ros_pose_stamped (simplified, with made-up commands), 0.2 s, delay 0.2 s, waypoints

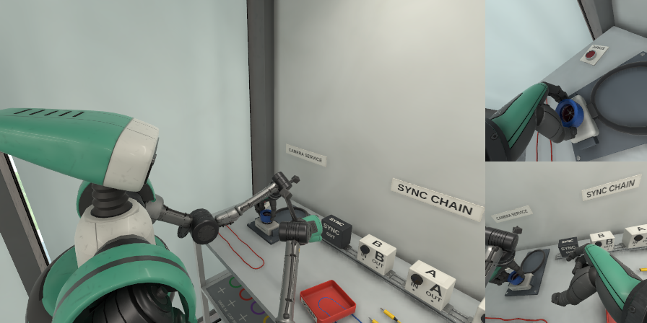R 531 42 199, 10 76 -64, 99 -13 0, 52, tips 15 1 125, 15 92 125, 6 43 74, -10 40 66, -21 39 60. L 572 311 82, 0 -1 -100, 22 -98 1, 51, tips 12 -12 124, 23 -79 125, 6 -78 125, -10 -43 56, -22 -42 51. Base. Camera 66 -548 714, 40 85 -36, 90 -44 -4
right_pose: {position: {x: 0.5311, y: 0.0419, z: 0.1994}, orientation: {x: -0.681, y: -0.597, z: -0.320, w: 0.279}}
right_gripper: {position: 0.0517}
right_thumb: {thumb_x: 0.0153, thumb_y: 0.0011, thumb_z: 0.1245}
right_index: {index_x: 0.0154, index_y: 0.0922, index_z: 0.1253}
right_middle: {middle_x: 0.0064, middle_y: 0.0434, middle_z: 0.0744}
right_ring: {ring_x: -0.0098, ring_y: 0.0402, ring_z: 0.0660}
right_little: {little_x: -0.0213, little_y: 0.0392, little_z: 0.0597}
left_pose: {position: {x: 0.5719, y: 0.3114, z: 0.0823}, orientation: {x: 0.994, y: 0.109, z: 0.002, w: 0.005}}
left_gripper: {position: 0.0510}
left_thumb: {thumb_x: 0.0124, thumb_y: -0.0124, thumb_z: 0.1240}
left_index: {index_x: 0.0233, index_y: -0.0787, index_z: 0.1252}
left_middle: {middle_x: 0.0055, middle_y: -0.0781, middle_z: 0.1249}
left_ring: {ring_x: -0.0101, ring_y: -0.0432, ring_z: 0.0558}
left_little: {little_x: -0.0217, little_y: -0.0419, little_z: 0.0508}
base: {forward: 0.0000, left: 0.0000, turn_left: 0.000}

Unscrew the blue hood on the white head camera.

right_pose: {position: {x: 0.5314, y: 0.0421, z: 0.1996}, orientation: {x: -0.680, y: -0.597, z: -0.319, w: 0.280}}
right_gripper: {position: 0.0518}
right_thumb: {thumb_x: 0.0153, thumb_y: 0.0009, thumb_z: 0.1245}
right_index: {index_x: 0.0154, index_y: 0.0924, index_z: 0.1252}
right_middle: {middle_x: 0.0064, middle_y: 0.0435, middle_z: 0.0748}
right_ring: {ring_x: -0.0098, ring_y: 0.0402, ring_z: 0.0661}
right_little: {little_x: -0.0210, little_y: 0.0392, little_z: 0.0598}
left_pose: {position: {x: 0.5732, y: 0.3086, z: 0.0819}, orientation: {x: 0.988, y: 0.156, z: -0.003, w: 0.000}}
left_gripper: {position: 0.0363}
left_thumb: {thumb_x: 0.0194, thumb_y: -0.0314, thumb_z: 0.1220}
left_index: {index_x: 0.0227, index_y: -0.0709, index_z: 0.1243}
left_middle: {middle_x: 0.0058, middle_y: -0.0710, middle_z: 0.1233}
left_ring: {ring_x: -0.0103, ring_y: -0.0437, ring_z: 0.0555}
left_little: {little_x: -0.0211, little_y: -0.0416, little_z: 0.0511}
